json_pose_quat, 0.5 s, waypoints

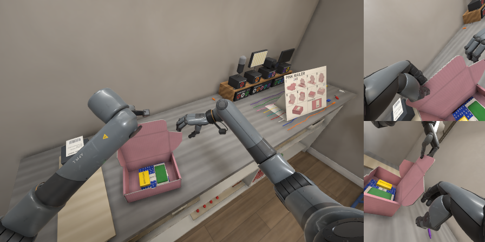R 625 -191 953, 15 38 -91, 37 83 41, 39, tips 16 19 124, 26 74 125, 6 75 124, -15 75 121. L 606 29 1069, 7 -1 -100, -99 11 -7, 0, tips 17 -39 123, 24 -54 124, 6 -52 125, -13 -50 121. Base. Camera 130 -25 1475, 73 -22 -65, -29 -96 0
{"right": {"position": [0.625, -0.191, 0.953], "rotation": [0.037, 0.202, 0.957, 0.206], "gripper": 0.039, "thumb": [0.016, 0.019, 0.124], "index": [0.026, 0.074, 0.125], "middle": [0.006, 0.075, 0.124], "ring": [-0.015, 0.075, 0.121]}, "left": {"position": [0.606, 0.029, 1.069], "rotation": [0.022, -0.668, 0.743, -0.029], "gripper": 0.000, "thumb": [0.017, -0.039, 0.123], "index": [0.024, -0.054, 0.124], "middle": [0.006, -0.052, 0.125], "ring": [-0.013, -0.050, 0.121]}, "base": [0.000, 0.000, 0.000]}

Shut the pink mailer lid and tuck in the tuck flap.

{"right": {"position": [0.569, -0.178, 0.948], "rotation": [0.046, 0.258, 0.946, 0.188], "ring": [-0.015, 0.074, 0.121]}, "left": {"position": [0.606, 0.030, 1.064], "rotation": [0.021, -0.670, 0.742, -0.027], "thumb": [0.021, -0.067, 0.111], "index": [0.023, -0.041, 0.118], "middle": [0.006, -0.043, 0.121], "ring": [-0.012, -0.043, 0.118]}}
